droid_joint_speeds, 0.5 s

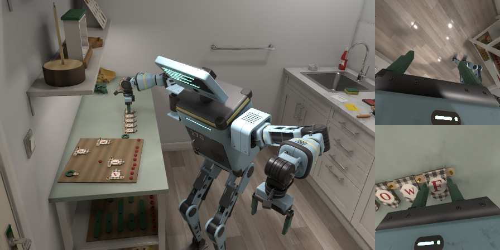R joints 114 130 -98 80 94 -80 -16, 41 -779 15, -1 0 -100, -57 -82 1, 47. L joints 17 114 12 85 113 -92 1, 428 579 214, 0 0 -100, 0 -100 0, 110. Torso joints 397. Base. Camera 1192 918 977, -64 -61 -47, -71 71 4

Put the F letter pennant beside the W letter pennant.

[0.00, 0.00, 0.00, 0.01, 0.00, 0.01, 0.00, 0.46, 0.00, 0.00, 0.00, 0.00, 0.00, 0.00, 0.00, 0.00, 0.000, 0.000, 0.000, 0.000]
